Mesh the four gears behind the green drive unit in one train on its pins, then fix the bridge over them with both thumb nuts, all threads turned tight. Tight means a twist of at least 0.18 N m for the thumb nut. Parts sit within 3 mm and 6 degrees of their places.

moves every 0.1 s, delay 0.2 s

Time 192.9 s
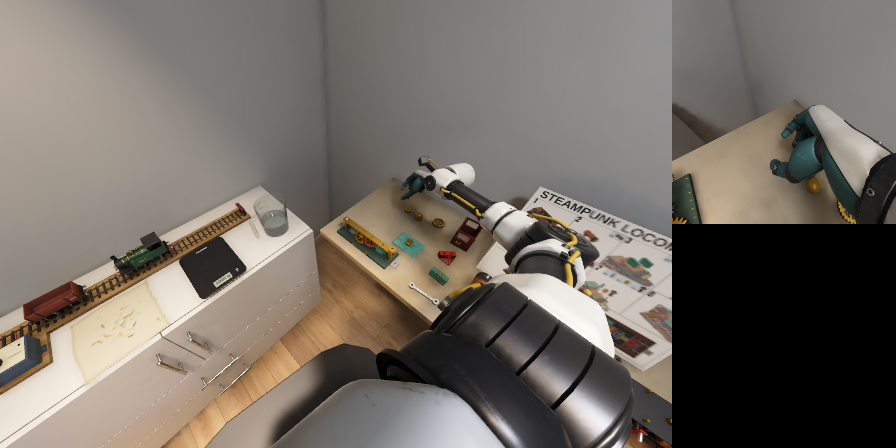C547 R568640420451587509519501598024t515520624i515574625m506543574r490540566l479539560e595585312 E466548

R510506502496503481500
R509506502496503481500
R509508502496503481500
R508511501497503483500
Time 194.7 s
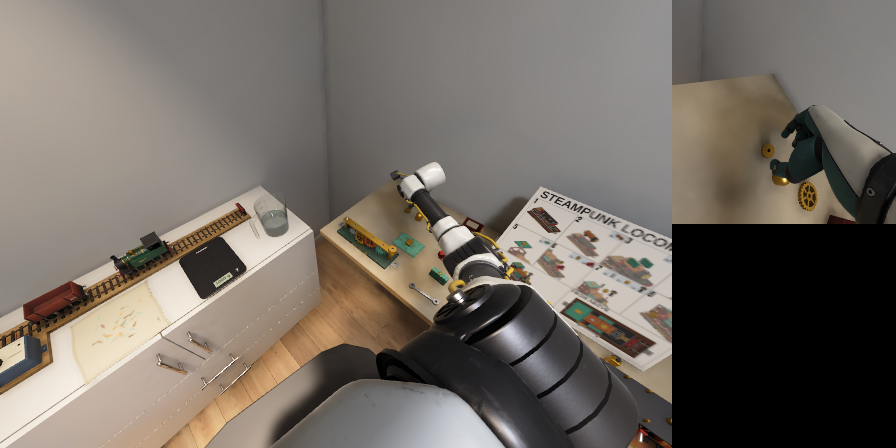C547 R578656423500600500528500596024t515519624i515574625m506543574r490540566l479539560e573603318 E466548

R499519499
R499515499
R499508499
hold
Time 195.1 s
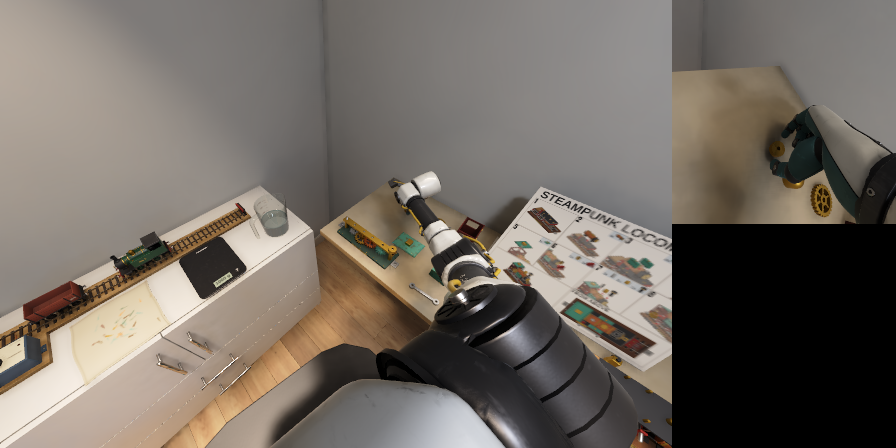C547 R578664423500600500528500596024t515519624i515574625m506543574r490540566l479539560e568605319 E466548

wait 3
Rt500505500i499497500
R500498498
Rt500505500
Rt500504500i500497500
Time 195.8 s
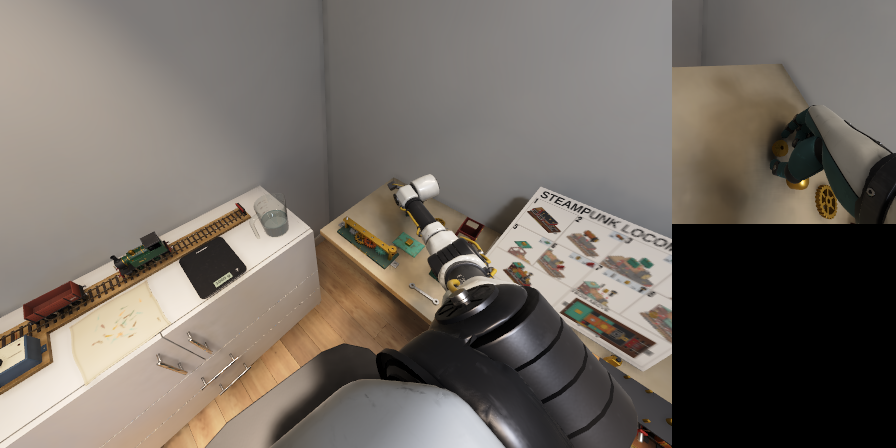C547 R578665423500600500528500596022t515522624i515573625m506543574r490540566l479539560e567606319 E466548

Rt500503500i500497500
Rt500503500i500497500
Rt500503500i500497500
Rt500503500i500497500
Rt500503500i500497500
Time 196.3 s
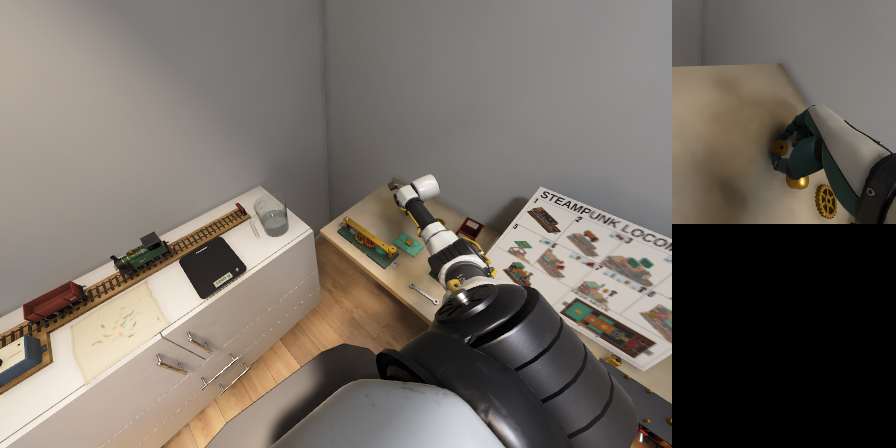C547 R578665423500600500528500596015t515527624i515569625m506543574r490540566l479539560e568606319 E466548

Rt500504500i500496500
Rt500501500i500499500
Rt501505499i501496499m500500499r500500499l500500499
Rt501509497i502491498m500500497r500500497l500500497
Rt501510497i501490498l501500497
Rt501511497i501489497m500500497r500500497
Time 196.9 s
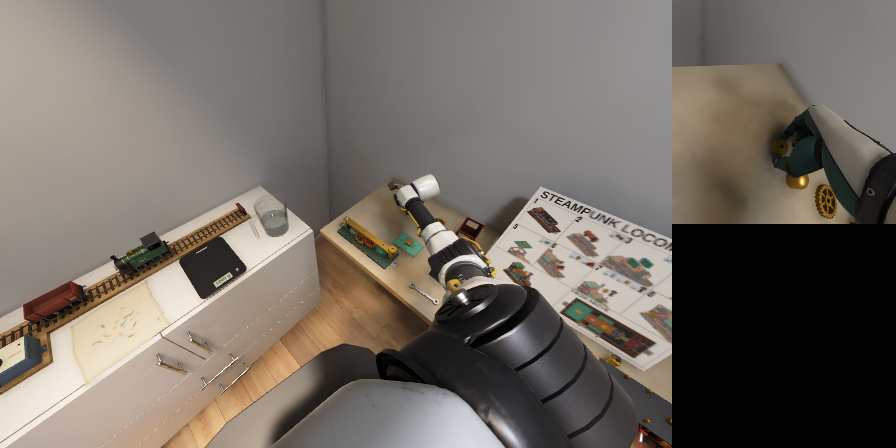C547 R578665423500600500528500596011t515529624i515567625m506543574r490540565l479539559e568606319 E466548

Rm500500497r500500497l501501498
Rm500500497l501500498
Rm500500497r500500497l500500498
Rm500500497r500500497l500500498
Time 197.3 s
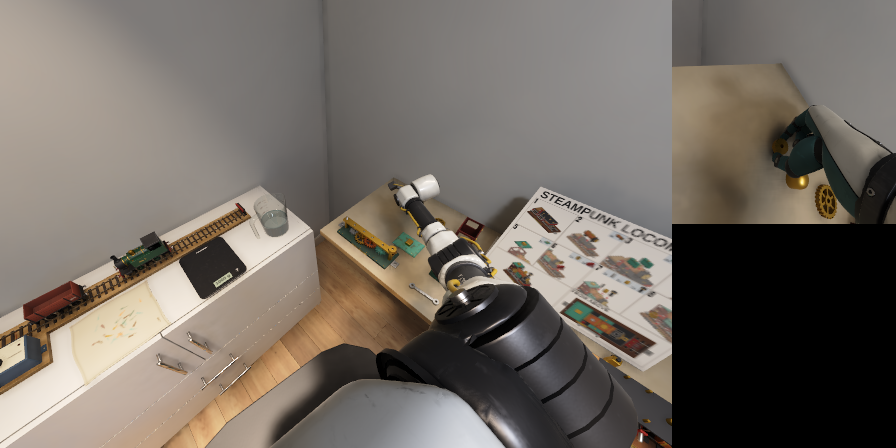C547 R578665423500600500528500596010t516530624i515566625m506543570r490540561l479540556e568606319 E466548

hold
Rm500500497r499501498l500501498
hold
hold
R500493499m500501498r500501499l500501498
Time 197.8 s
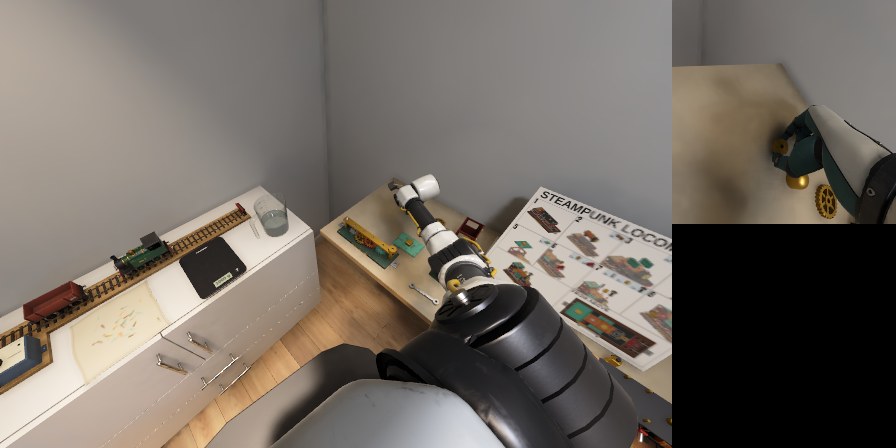C547 R578665423500600500528500596010t516530624i515566625m506543565r490541558l479541553e568606319 E466548

R500488498
R499479498
R497474497500499500500m500501499r500501499
R484469494501494500500
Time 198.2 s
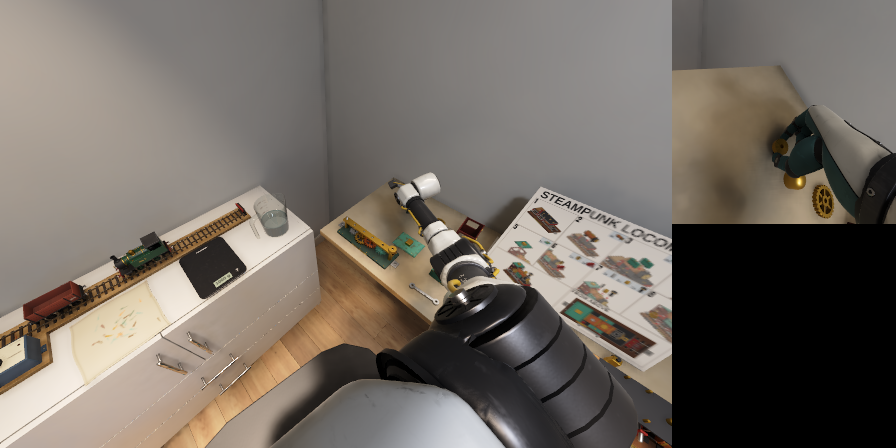C547 R578661423500600500528500596010t516530624i515566625m506544563r490542557l478542551e570605318 E466548

R470471488500489500500
R458476484500484500500
R453482482500482500500
R450487481500480501500
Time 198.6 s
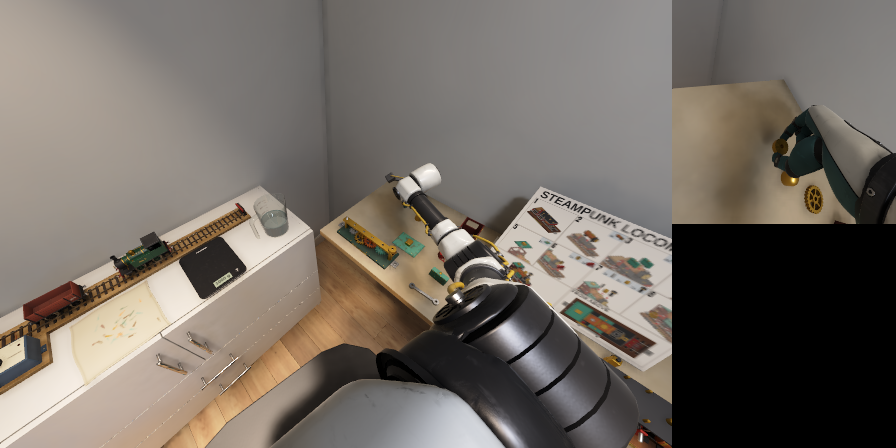C547 R570652421500600500518500598011t516530624i515566625m506545562r490542556l478542551e575604316 E466548

R449489481500480501500
R449489482499480501500
R450489482499481500500
R449488482500480500500
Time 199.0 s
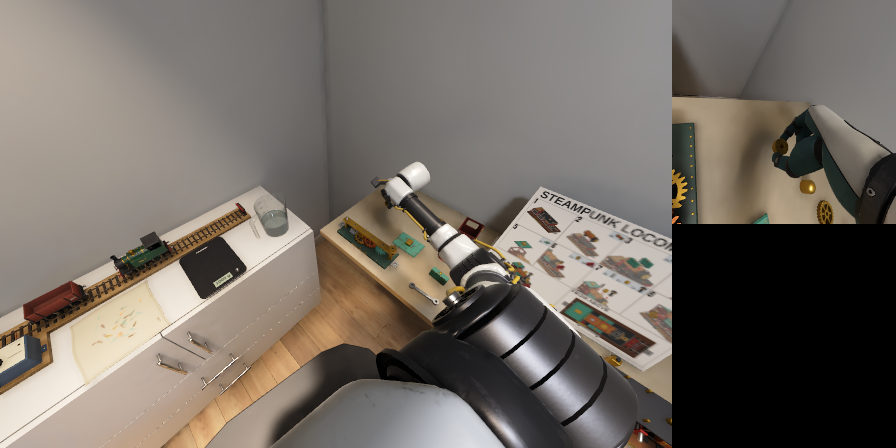C547 R549647413500600500489500599011t516530624i515566625m506545562r490542556l478542551e577606312 E466548

R449489481500480501500
R450489482500481501500
R451491482500481500500
R456495484500483500500
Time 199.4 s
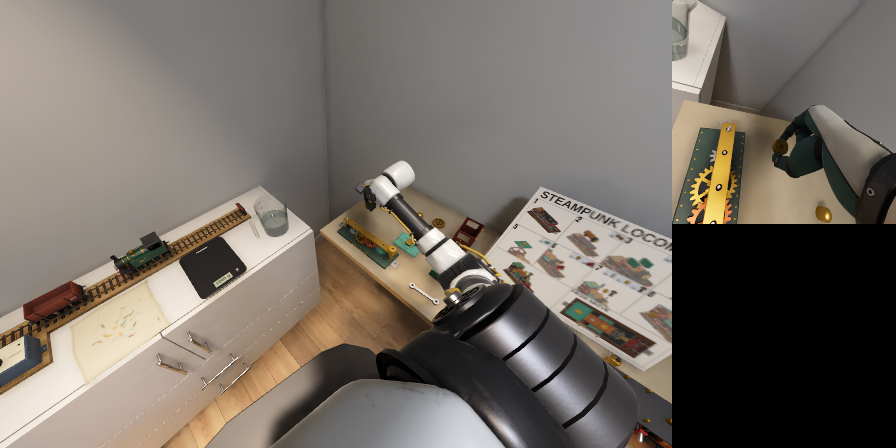C547 R529643406500600500463500593011t516530624i515566625m506545562r490542556l478542551e570611311 E466548

R462500486500485500500
R477507491500491501500
R490512495
R499510498
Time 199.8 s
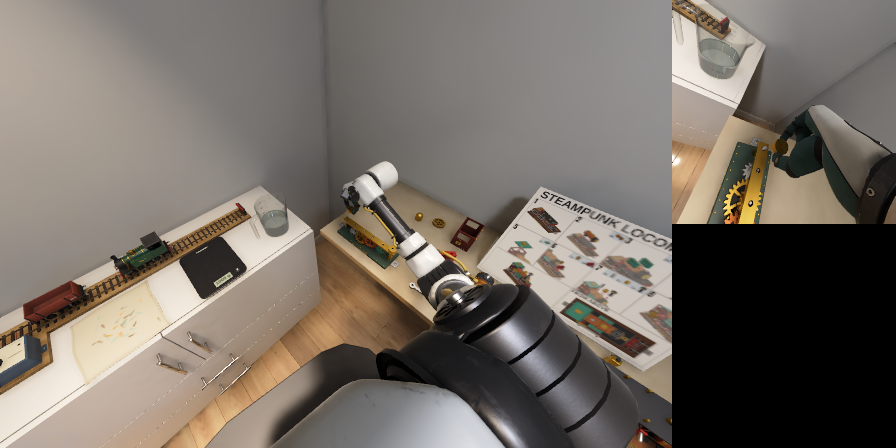C547 R515643401500600501445499584011t516530624i515566625m506545562r490542556l478542551e561616311 E466548

R500504499500500500500
hold
hold
hold
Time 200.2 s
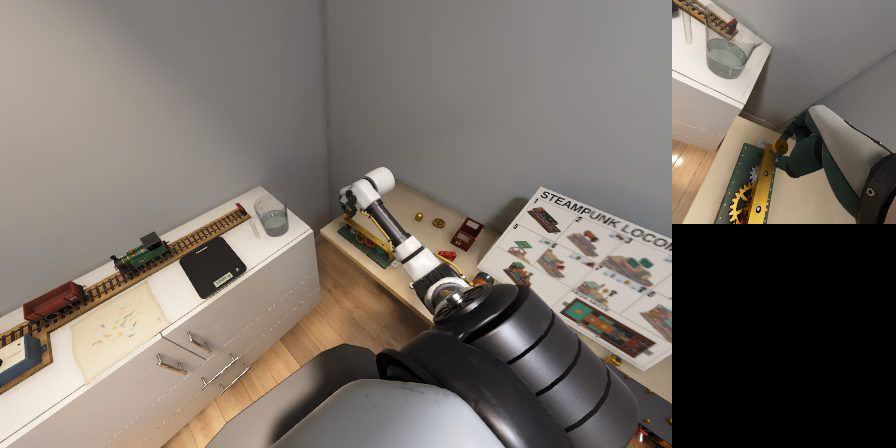C547 R514646401499600500445499583011t516530624i515566625m506545562r490542556l478542551e560617310 E466548

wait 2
R500499498
R500500497
R500502496
R500503497
R499504498
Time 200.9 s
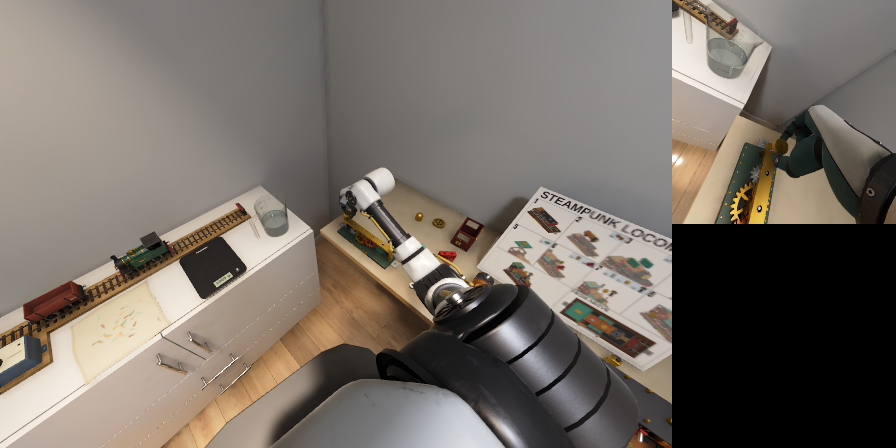C547 R515647401499600500445499583011t516530624i515566625m506545562r490542556l478542551e560617310 E466548

R499504499
R499504499t499510497r500501499
R500505499
R500503499
